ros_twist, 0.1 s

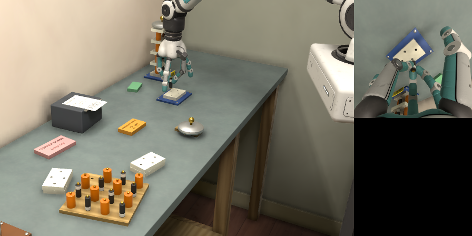R 550 -480 67, 0 0 -100, 89 -45 0, 7, tips 0 -10 146, 89 -29 145, 7 10 146, -7 9 146, -89 -29 145. Camera 437 1116 673, 5 -90 -43, -100 -8 5

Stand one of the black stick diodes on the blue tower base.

twist: {linear: {x: 0.000, y: 0.000, z: 0.000}, angular: {x: 0.00, y: 0.00, z: 0.00}}
gripper: {position: 0.011}
thumb: {thumb_x: 0.000, thumb_y: 0.000, thumb_z: 0.000}
index: {index_x: 0.000, index_y: 0.000, index_z: 0.000}
middle: {middle_x: 0.000, middle_y: 0.000, middle_z: 0.000}
ring: {ring_x: 0.000, ring_y: 0.000, ring_z: 0.000}
little: {little_x: 0.000, little_y: 0.000, little_z: 0.000}
